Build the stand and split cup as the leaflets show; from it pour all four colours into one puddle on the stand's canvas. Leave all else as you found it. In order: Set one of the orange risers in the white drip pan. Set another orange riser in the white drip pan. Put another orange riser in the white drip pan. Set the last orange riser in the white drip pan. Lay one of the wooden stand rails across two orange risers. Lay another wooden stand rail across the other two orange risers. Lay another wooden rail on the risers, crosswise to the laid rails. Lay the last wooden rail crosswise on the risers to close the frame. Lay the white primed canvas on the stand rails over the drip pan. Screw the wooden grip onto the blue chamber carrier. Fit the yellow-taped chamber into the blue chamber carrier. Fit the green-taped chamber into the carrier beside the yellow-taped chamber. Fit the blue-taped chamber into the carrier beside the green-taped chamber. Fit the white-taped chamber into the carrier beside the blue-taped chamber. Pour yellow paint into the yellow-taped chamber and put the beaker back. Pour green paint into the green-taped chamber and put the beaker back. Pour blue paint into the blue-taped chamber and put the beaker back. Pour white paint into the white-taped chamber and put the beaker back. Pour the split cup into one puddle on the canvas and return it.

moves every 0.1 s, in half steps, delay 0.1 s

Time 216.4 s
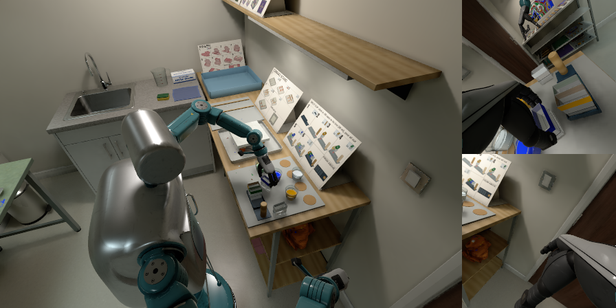C542 R561701320492596526596500529071t515488623i516605624m506543574e497643243 L529717441500600500440500580063t515493624i521414625m504415625e455643486

L500500500
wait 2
Lt500494500i500505500m500505500
hold
Lt500494500m500505500
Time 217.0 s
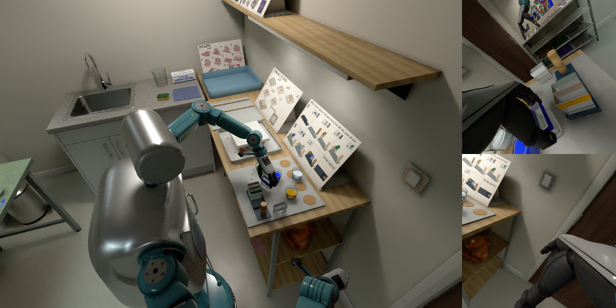C542 R561701320492596526596500529071t515488623i516605624m506543574e497643243 L529717441500600500440500580056t515489624i521418625m504418625e455643486

Lt500495500i501505500m500505500
Lt500501500i501505500m499500500
Lt500499500i501500500
Lt501486499i499506499m500504499
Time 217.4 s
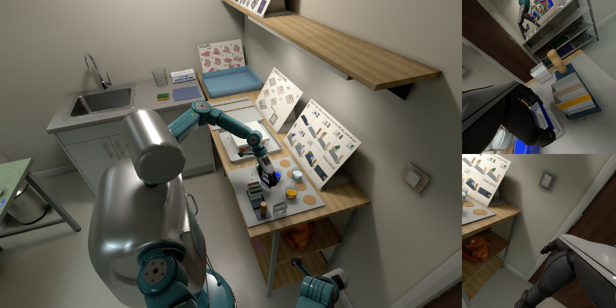C542 R561701320492596526596500529071t515488623i516605624m506543574e497643243 L529717441500600500440500580054t515489624i522420626m504419625e455643486

Lt502472495i499514497m501509498
Lt503465492i499522496m501512498
hold
Lt502466491i499523495m500514497
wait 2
